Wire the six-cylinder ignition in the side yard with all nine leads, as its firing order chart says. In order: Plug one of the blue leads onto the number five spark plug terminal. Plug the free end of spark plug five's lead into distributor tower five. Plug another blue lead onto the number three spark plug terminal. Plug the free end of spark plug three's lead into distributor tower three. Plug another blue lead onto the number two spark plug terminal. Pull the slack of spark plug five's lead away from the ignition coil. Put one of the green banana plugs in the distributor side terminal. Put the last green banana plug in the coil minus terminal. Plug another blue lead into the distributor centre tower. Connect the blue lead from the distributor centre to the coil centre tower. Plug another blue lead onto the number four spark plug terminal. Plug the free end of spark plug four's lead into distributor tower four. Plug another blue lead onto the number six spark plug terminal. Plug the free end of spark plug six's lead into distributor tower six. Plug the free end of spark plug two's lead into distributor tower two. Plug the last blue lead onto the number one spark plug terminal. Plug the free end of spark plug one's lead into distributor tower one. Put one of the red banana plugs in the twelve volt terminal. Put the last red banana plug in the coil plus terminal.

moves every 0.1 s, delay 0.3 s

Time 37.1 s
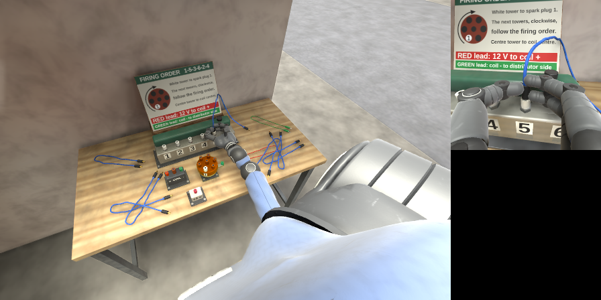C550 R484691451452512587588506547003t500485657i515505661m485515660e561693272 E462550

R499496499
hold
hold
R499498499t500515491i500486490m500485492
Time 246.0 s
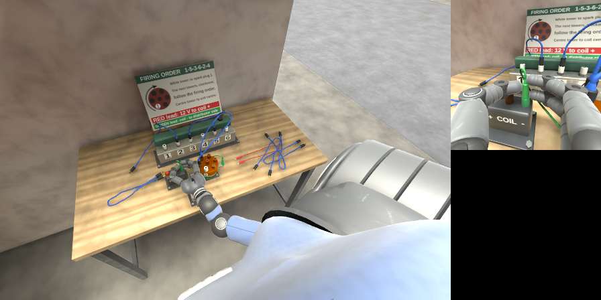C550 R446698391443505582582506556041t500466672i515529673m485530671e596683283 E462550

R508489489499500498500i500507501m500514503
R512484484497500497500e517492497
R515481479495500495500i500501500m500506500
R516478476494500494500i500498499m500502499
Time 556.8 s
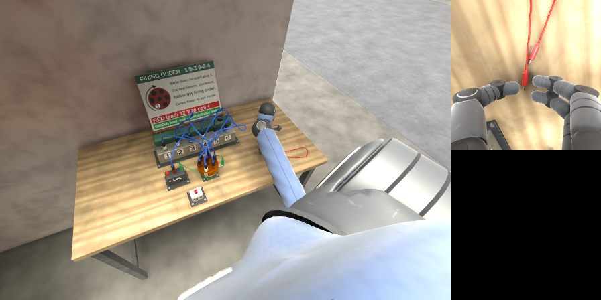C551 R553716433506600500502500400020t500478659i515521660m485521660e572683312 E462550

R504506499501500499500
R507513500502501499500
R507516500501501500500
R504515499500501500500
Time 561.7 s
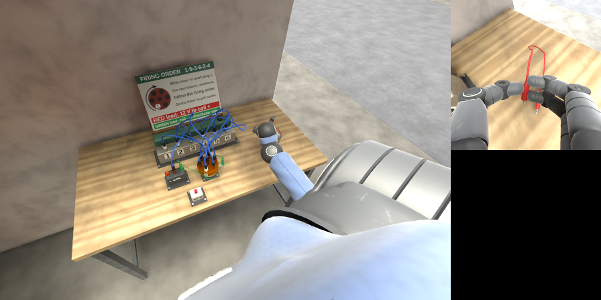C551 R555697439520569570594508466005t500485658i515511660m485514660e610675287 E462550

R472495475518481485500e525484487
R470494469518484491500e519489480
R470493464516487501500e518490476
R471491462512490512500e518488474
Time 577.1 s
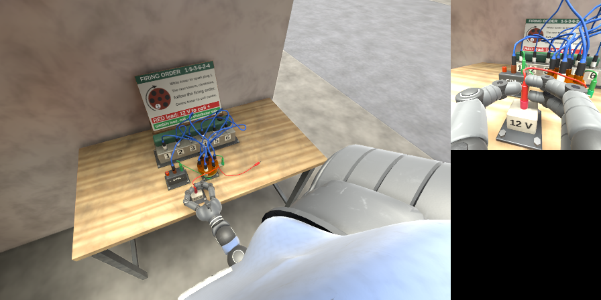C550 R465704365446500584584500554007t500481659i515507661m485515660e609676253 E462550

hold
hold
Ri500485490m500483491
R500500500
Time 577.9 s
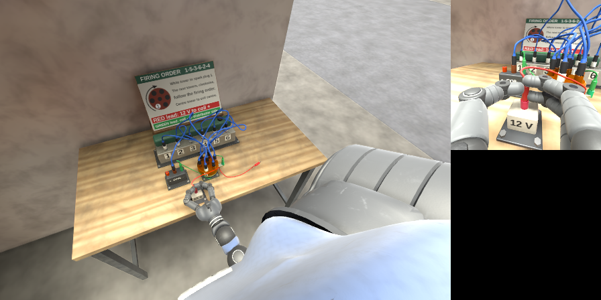C550 R464704365446500584584500554000t500486657i515504659m485513659e608677253 E462550

R500501500
R499500500
R499499500
R500498500
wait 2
R500499500t500517489i500488492m500485493
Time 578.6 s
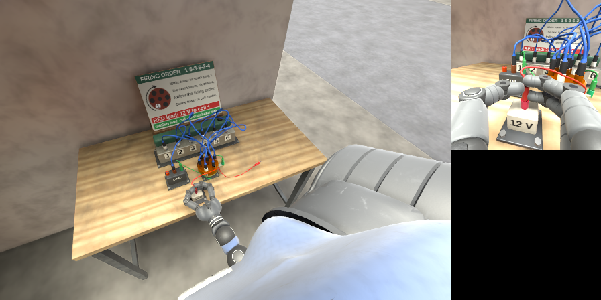C550 R464704365446500584584500554000t500486658i515504659m485513659e609677253 E462550

R500500500t500508495i500499497m500493497
Rt500496500i500512500m500504500
Rt500492501i500516501m500507501
R500497498t500492502i500515501m500508501
R501494496t500493501
R504491493499500500500t500498500i500503500m500502500
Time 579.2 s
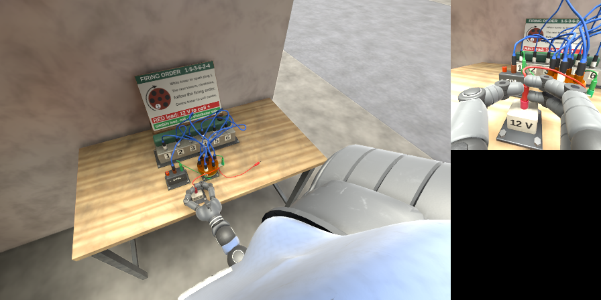C550 R465704365446500584584500554009t500482658i515513659m485516659e609677253 E462550

R507488490
R512482485498501498500
R518478483496501496500t500501500i500499500
R526475488496501492500e532479496
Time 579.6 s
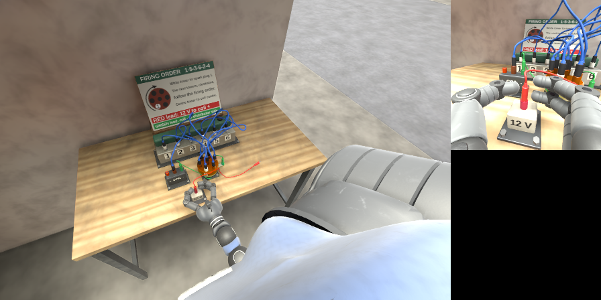C550 R467701363446501584584501554022t500477659i515522660m485521660e611675251 E462550

R533477497497500488500
R535488512501497483500
R534500525505494479500
R532506532506492476500
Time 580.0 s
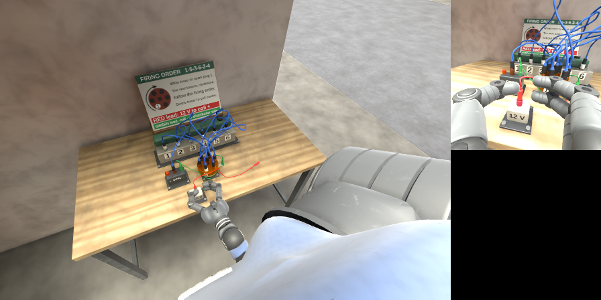C550 R476692358448511585585495553020t500478659i515521660m485521660e624666249 E462550

R530508531504491475500
R528508527501491476500e536462548
R526507523498491477500e533459550
R526507521497489477500e532455548
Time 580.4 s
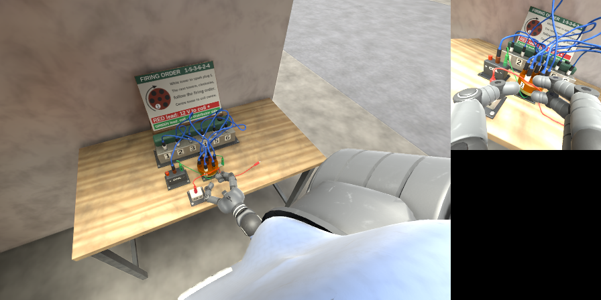C550 R491693369445523580573466559020t500478659i515521660m485521660e641652268 E462550

R527507522495487475500e529453543
R527508522493486475500e524454541
R526508521492486477500e519456544
R523508519492487480500e512462546
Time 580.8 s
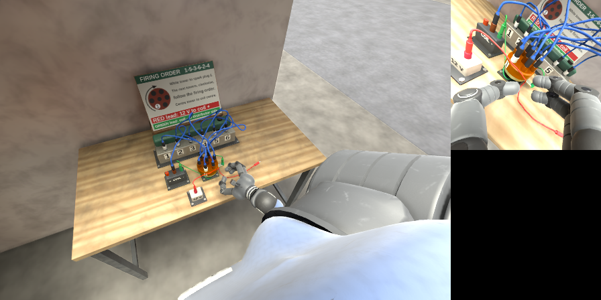C551 R503697379445545570545445570020t500478659i515521660m485521660e655634286 E462550

R520507517493488482500e506468545
R518506516493489484500e502464553
R517507515492489485500e498456564
R517508515491489485500
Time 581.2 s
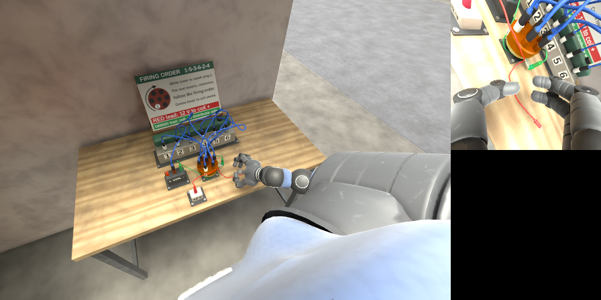C551 R514702388451569554511444582020t500478659i515521660m485521660e660619303 E462550

R516508515491489485500
R516508514491489486500
R514507512492490488500
R512506510492492490500
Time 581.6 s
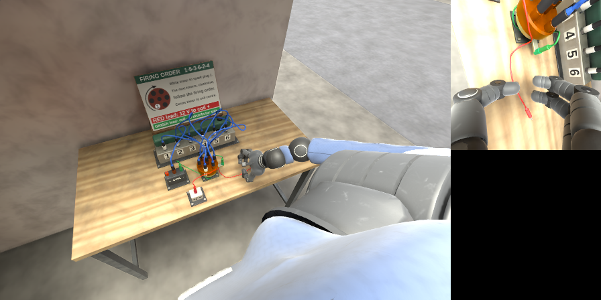C551 R522706394461584538485453587020t500478659i515521660m485521660e657602329 E462550

R511505509493493491500
R511505509493492491500
R511506510493492491500
R511506511492492491500
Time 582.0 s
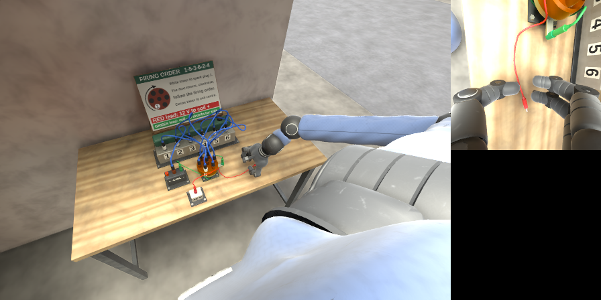C551 R529710399472593524466467588020t500478659i515521660m485521660e651596343 E462550

R511507511492492491500
R511507510492492491500
R511507510492492491500
R511507511492492491500
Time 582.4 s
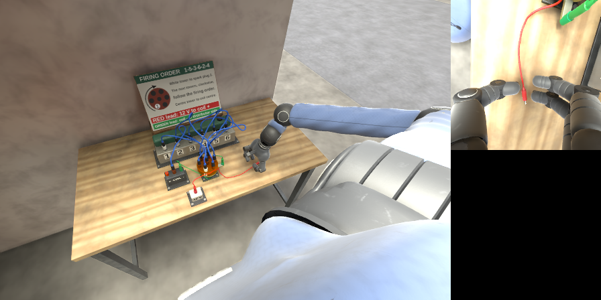C551 R535713405482598511451482585020t500478659i515521660m485521660e644602350 E462550

R507505507494494493500
hold
hold
hold
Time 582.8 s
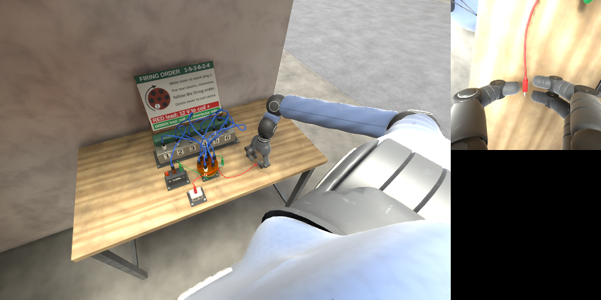C551 R541716409494600498440498580020t500478659i515521660m485521660e635609355 E462550

hold
hold
R499507498e499498502
R499514498e498494505
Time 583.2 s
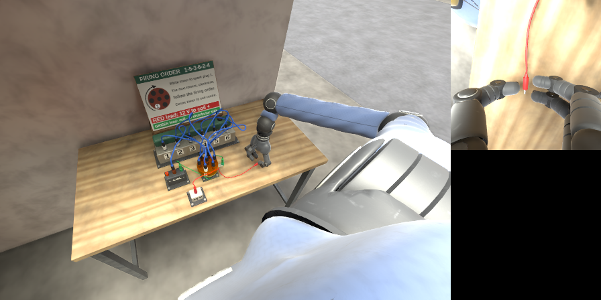C551 R542717409496600497439500580020t500478659i515521660m485521660e634610356 E462550

R498516498e498494506
R499516498e498495505
R500512498e499498502
R500506498
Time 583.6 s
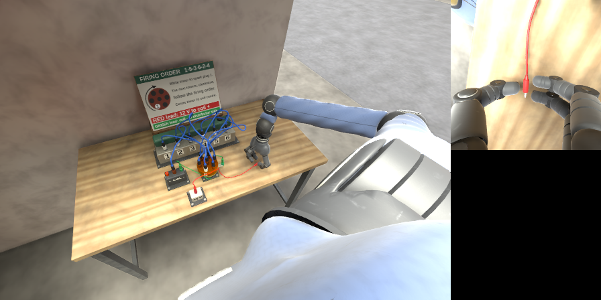C551 R541722409496600497440500580020t500478659i515521660m485521660e633608358 E462550

Rm500500501
Rm500500502
R500502498
Rm500501502
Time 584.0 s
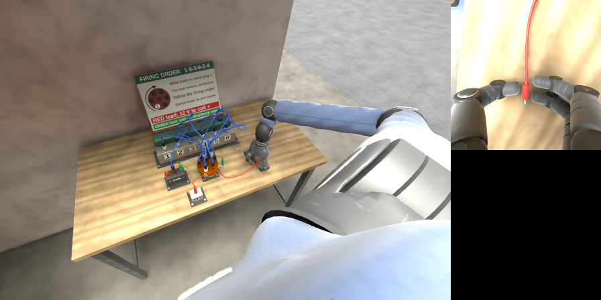C551 R541726409496600497440500580020t500478658i515521660m485520659e633608359 E462550

Rt500503501i500496500m500498502
R500501498499499500500t500504501m500497502
R500501498499498500500i500495500
R500501498t500504500i500495500m500496501
Rt500503500i500495500m500496501
Rt500503500i500495500m500496501
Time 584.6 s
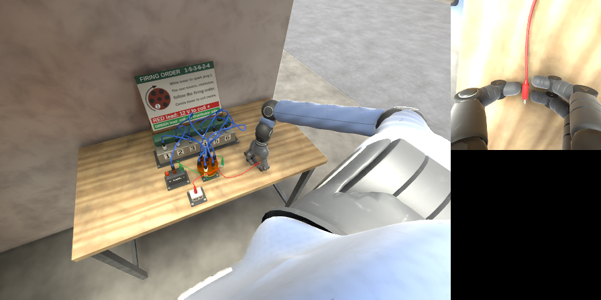C551 R541726410496600497439500579014t500481658i515518660m485518659e632608359 E462550

Rt500503500i500495500m500496501
Rt500499500i500495500m500501501
Rt500498500i500495500
Rt500500499i500499499m500500501
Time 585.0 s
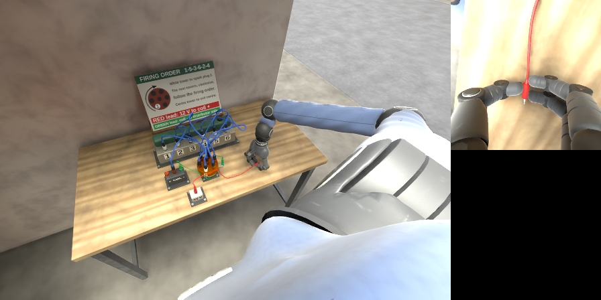C551 R542726410496600497438500578007t500484658i515512660m485515659e632608359 E462550

Rt500504498i500498498m500498500
Rt500508497i500496497m500495499
Ri500495497
Rt500507497m500495499
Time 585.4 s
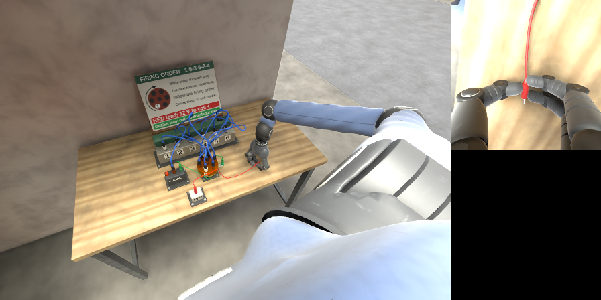C551 R542726410496600497438500579006t500483658i515510660m485514659e632608359 E462550

Ri500494497m500495499
hold
R499499497
R499496497
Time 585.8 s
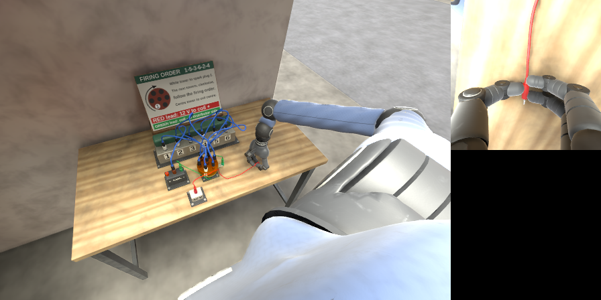C551 R542726410496600497438500579004t500486657i515510660m485514658e632608359 E462550

R499492498
R499487499t500507497i500494497m500494498
R499484499e503486505
R500485498e503482507
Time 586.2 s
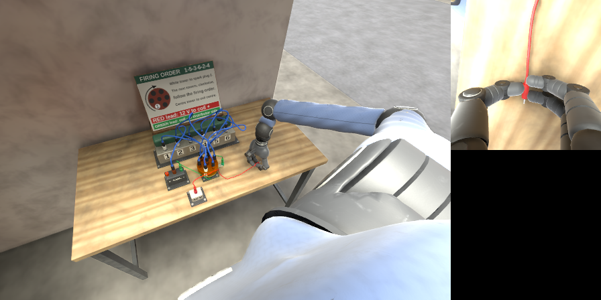C551 R541724409496600496438500579003t500486658i515510660m485513659e633607359 E462550

R500488499i500493497m500494497e503486505
R500493499t500506497i500494498m500495498
Rt500503499i500496499m500497499
hold
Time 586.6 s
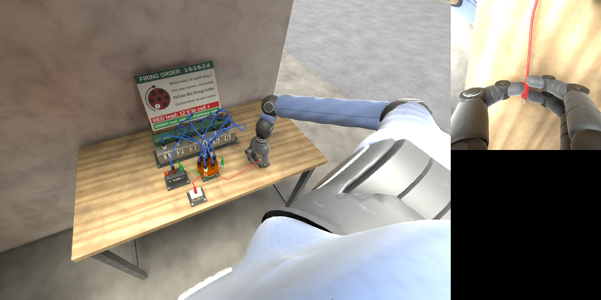C551 R541719409496600497438500579003t500486658i515510660m485513660e634601361 E462550

hold
hold
hold
Rt500505497i500495497m500495498
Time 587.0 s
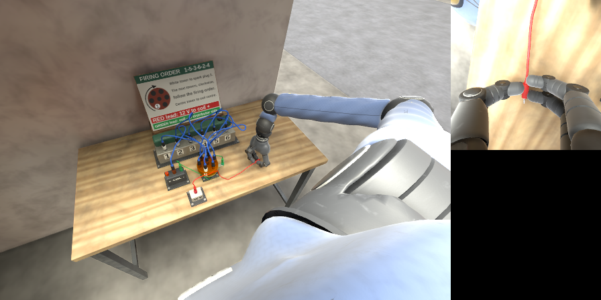C551 R541719409496600496438501579004t500485659i515510661m485514660e634600361 E462550

R500498498
hold
Rt500506497i500494497
Rt500507496m500494497
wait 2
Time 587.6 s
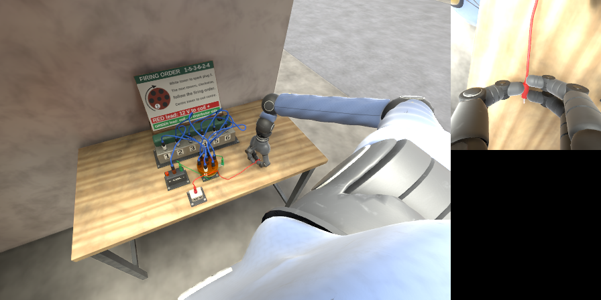C551 R541718409496600496438501579003t500486659i515509661m485513660e634600361 E462550

Rt500504498i500496498m500496498
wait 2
R495490492502500505500t500504498m500497498
R491482486503501511500
R489477481503501514500t500505498m500496498
